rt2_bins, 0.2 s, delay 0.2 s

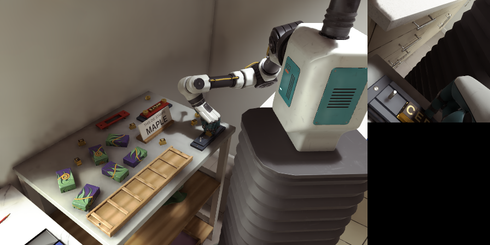R 189 -345 895, 0 0 -100, -85 53 0, 7, tips 15 31 124, 15 62 125, 6 45 63, -10 43 56, -22 42 51. Base. Camera 405 660 1654, -8 -81 -58, -100 7 4

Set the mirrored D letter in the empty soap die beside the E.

0 128 128 128 128 128 128 214 128 124 128 128 132 128 128 128 129 128 128 128 128 128 128 128 128 128
